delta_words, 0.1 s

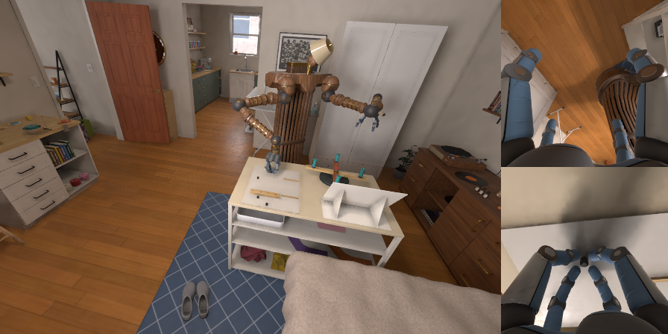R 239 959 1502, 0 100 0, 46 0 -89, 31, tips 0 -25 179, 25 0 179, 0 25 179, -25 0 179. L 1243 710 2050, 0 100 0, 6 0 -100, 195, tips 0 110 179, 110 0 179, 0 -110 179, -110 0 179. Base. Camera 1790, 3 53 85, 100 -6 0

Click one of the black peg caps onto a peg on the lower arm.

R down 4 tipaway 0 open 1t500500500i500500500m500501500r500500500 L right 0 tipaway 0
